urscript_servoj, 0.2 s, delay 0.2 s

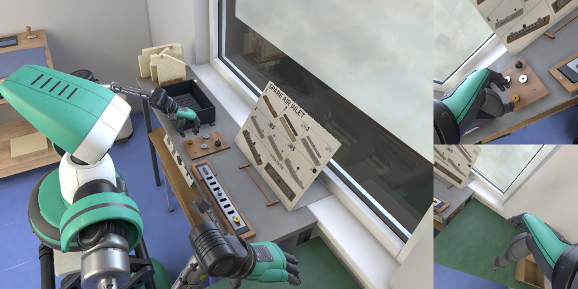R joints -55 82 119 103 96 -107 6, 329 -498 333, 0 0 -100, 100 0 0, 96, tips 15 -12 123, 21 106 124, 4 106 125, -13 107 122, -28 104 102. L joints 95 88 -84 136 61 -69 56, 442 280 72, 1 0 -100, -100 -5 -1, 35, tips 15 -22 124, 24 -71 126, 6 -72 125, -10 -40 66, -21 -39 59. Torso joints 217. Base. Camera 123 -771 981, 29 69 -67, 92 -39 0
servoj([-0.9612, 1.4279, 2.0779, 1.7902, 1.6694, -1.8733, 0.0988]) # right
rq_move(0) # right
set_thumb([0.015, -0.012, 0.123]) # right
set_index([0.021, 0.106, 0.124]) # right
set_middle([0.004, 0.106, 0.125]) # right
set_ring([-0.013, 0.107, 0.122]) # right
set_little([-0.028, 0.104, 0.102]) # right
servoj([1.6599, 1.5438, -1.4581, 2.3789, 1.0673, -1.2031, 0.9811]) # left
rq_move(163) # left
set_thumb([0.015, -0.022, 0.124]) # left
set_index([0.024, -0.071, 0.126]) # left
set_middle([0.006, -0.072, 0.125]) # left
set_ring([-0.010, -0.040, 0.066]) # left
set_little([-0.021, -0.039, 0.059]) # left
set_torso([0.217])
set_base([0.000, 0.000, 0.0000])

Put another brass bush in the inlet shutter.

servoj([1.5853, 1.5296, -1.5057, 2.3701, 0.9624, -1.1430, 1.0282]) # left
rq_move(167) # left
set_thumb([0.015, -0.024, 0.124]) # left
set_index([0.024, -0.068, 0.126]) # left
set_middle([0.006, -0.069, 0.125]) # left
